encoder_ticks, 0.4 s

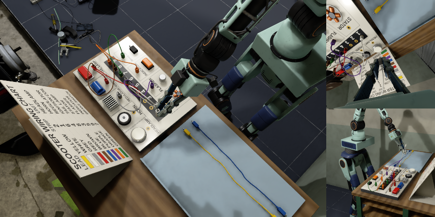R joints 4 16 3 127 -51 0 58, 563 -14 206, 59 -1 -81, 13 99 8, 14. Torso joints 402. Base. Camera 729 269 945, -21 -35 -91, -87 50 1
2098,2232,2080,3499,1467,2049,2706,14,402,0,0,2048

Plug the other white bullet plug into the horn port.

1837,2284,1768,3502,1535,1938,2638,0,402,0,0,2048
